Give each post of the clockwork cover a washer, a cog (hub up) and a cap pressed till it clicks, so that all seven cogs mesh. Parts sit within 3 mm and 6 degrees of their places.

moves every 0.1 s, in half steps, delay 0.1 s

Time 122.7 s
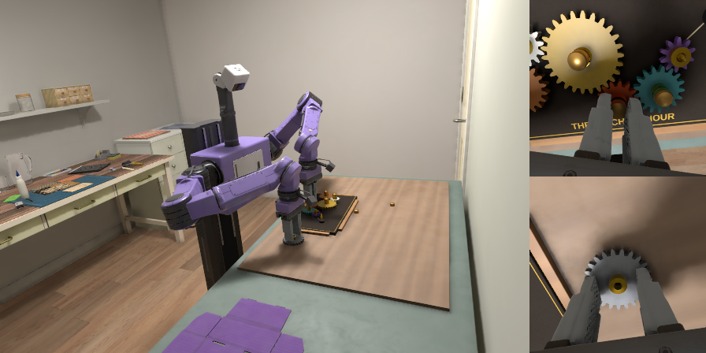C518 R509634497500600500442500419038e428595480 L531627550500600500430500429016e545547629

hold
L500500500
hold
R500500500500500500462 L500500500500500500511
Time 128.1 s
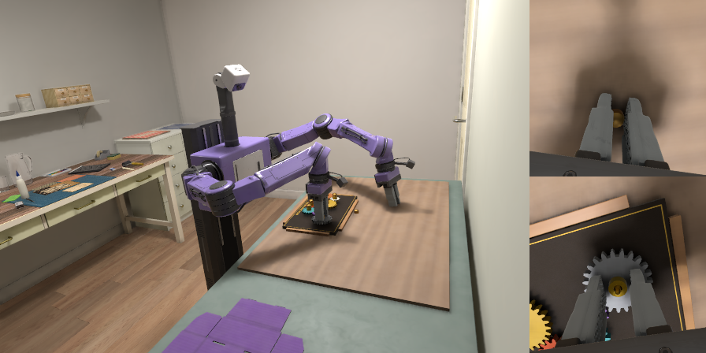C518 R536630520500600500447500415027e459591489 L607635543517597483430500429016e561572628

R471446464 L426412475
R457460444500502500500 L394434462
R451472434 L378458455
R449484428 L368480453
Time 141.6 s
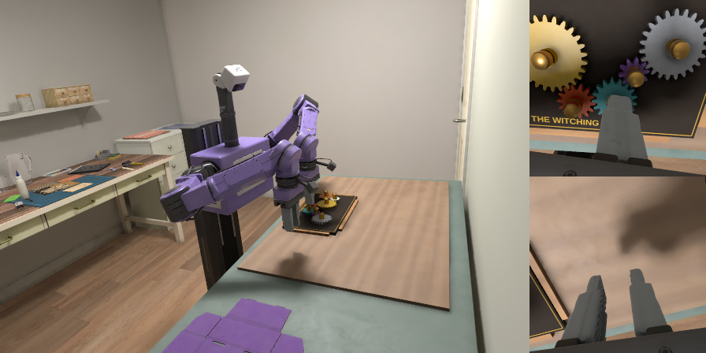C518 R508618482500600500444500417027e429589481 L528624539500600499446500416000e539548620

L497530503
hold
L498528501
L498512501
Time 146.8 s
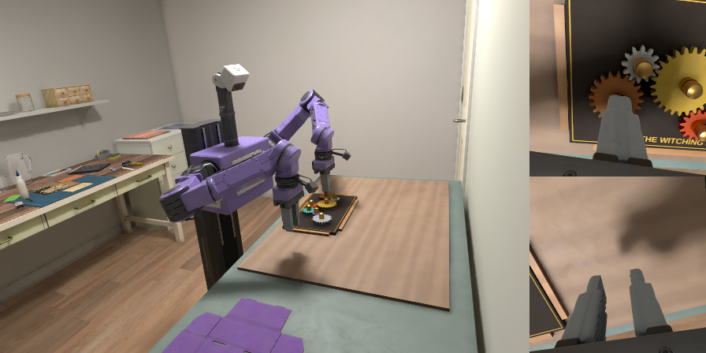C518 R508618482500600500444500417027e429589481 L548625569501600499446499416000e551547650

hold
R503502497500500500540 L503498510
R504500499500500500540 L509468524503500503540e500498528
R503500500500500500540 L525440552503500503540
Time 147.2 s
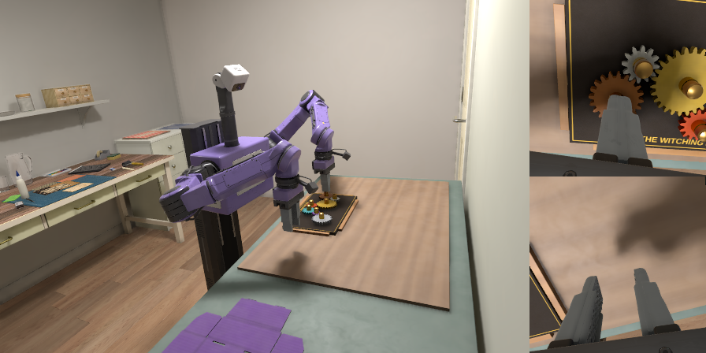C518 R508618482500600500444500417050e429589481 L548625570501600499446500416000e551547651

R500496503500500500529 L538418578501500502540
L547418599500500500540
L553424606500500500540
L556428609500500500517
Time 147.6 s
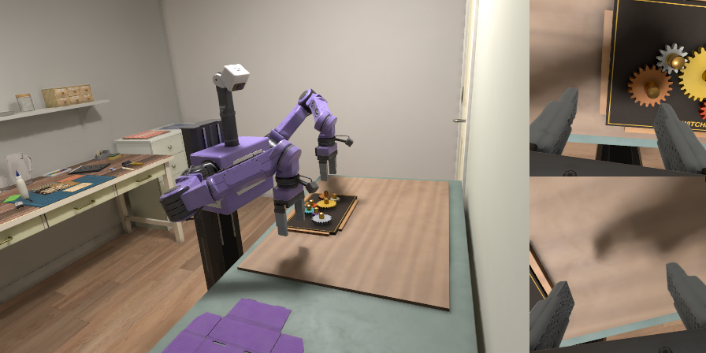C518 R508618482500600500444500417094e429589481 L554614582500600499447499416089e550547663

L556432609e490534601
L546442597503502500500e499544584
L538456578e504544562
L525474549e503530536
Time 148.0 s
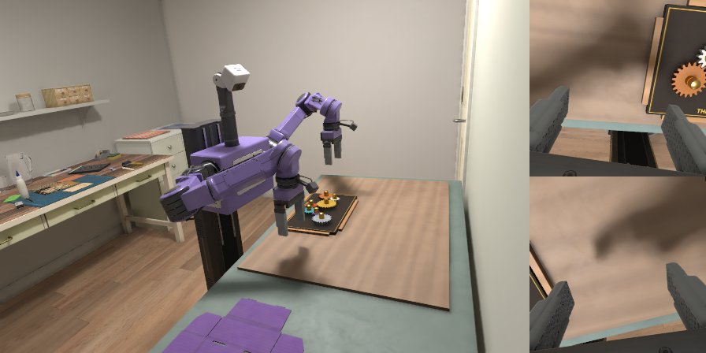C518 R508618482500600500444500417094e429589481 L563603599500600499446499416094e548552680

L515486524e503516516
hold
hold
hold
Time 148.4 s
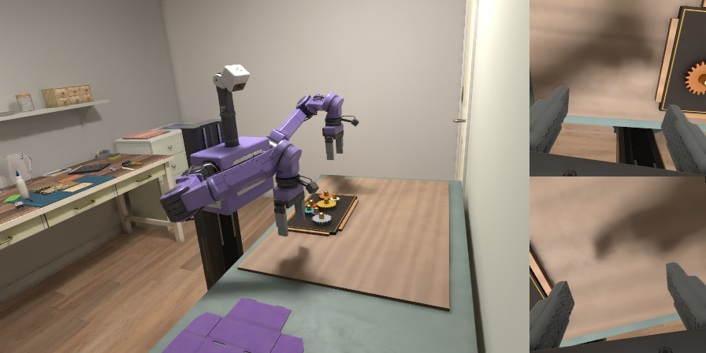C518 R508618482500600500444500417094e429589481 L565601603500600500446500416094e548556685

hold
hold
hold
hold
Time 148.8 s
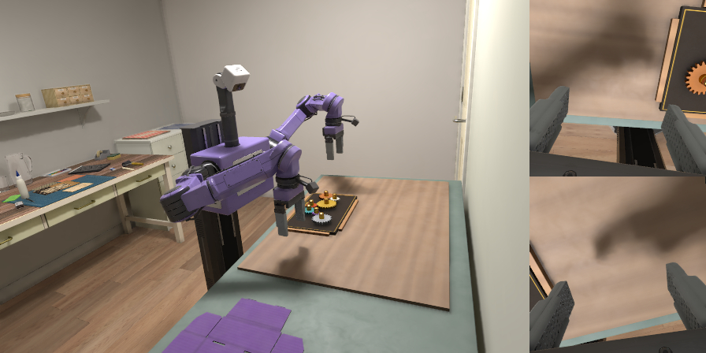C518 R508618482500600500444500417094e429589481 L565601603500600500446500416094e548556685

hold
hold
hold
hold
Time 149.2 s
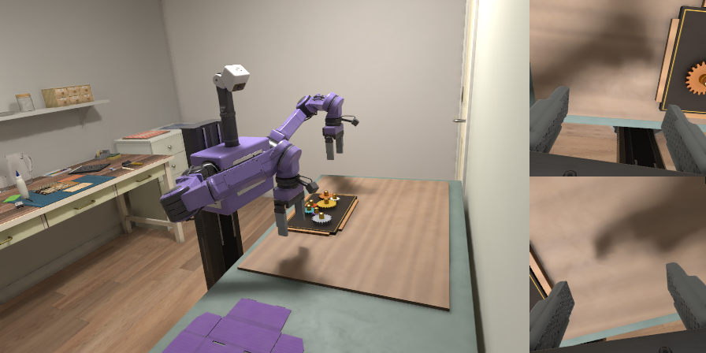C518 R508618482500600500444500417094e429589481 L565601603500600500446500416094e548556685

done
